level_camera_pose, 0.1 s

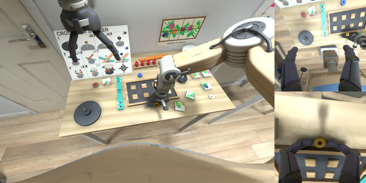R 116 585 272, 0 100 0, -98 0 -20, 37, tips 0 -27 130, 0 27 131. L -143 246 294, 0 100 0, 100 0 6, 126, tips 0 75 146, 0 -74 147. Base. Camera 583, 0 84 54, 100 0 0
R529646318500600500402500480037t500500500i500500500 L464561324500600500600500506126t500500500i500500500 B500500500

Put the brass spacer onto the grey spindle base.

R529646318500600501402500480037 L464561323
